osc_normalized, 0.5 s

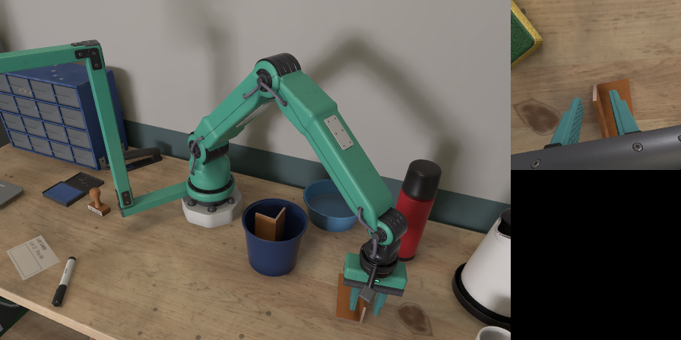R 503 100 50, 0 0 -100, -72 -70 0, 36. Camera 792 -363 712, -70 45 -55, 53 85 1

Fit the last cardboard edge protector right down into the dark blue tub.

[0.001, 0.000, -0.056, 0.000, 0.000, 0.000, 0.34]
